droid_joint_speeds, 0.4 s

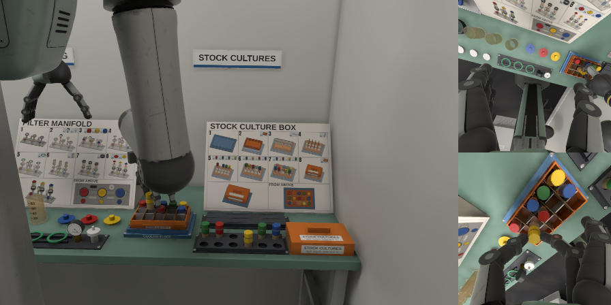R joints -4 7 -14 105 34 -101 129, 423 -219 113, 0 1 -100, -84 -54 -1, 17, tips 0 -19 144, 23 79 144, 0 16 146, -23 78 144. L joints 100 12 -106 99 -75 7 -94, 485 14 334, 0 0 -100, 0 -100 0, 126, tips 0 76 145, 23 -74 147, 0 -74 147, -23 -74 147. Torso joints 931. Base. Camera -487 -270 529, 93 -18 -32, -19 -98 1

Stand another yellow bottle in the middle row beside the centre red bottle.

[0.01, -0.05, 0.04, -0.10, 0.00, 0.06, -0.05, 0.98, 0.000, -0.004, 0.004, 0.000, -0.003, 0.002, 0.000, 0.009, 0.003, 0.000, 0.000, 0.003, 0.00, 0.00, 0.00, 0.00, 0.00, 0.00, 0.00, 0.00, 0.000, 0.000, 0.000, 0.000, 0.000, 0.000, 0.000, 0.000, 0.000, 0.000, 0.000, 0.000, 0.000, 0.000, 0.000, 0.000]
